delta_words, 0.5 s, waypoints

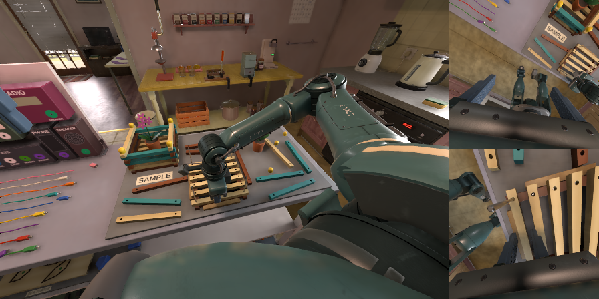R -29 456 265, 0 100 0, -22 0 97, 27. L -322 108 137, 0 100 0, 85 0 52, 110. Base. Head -31 43. Camera 513, 0 68 73, 100 0 0

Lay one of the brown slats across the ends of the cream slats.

R left 25 up 25 away 86 cw 4 open 9 B500500500 E499500
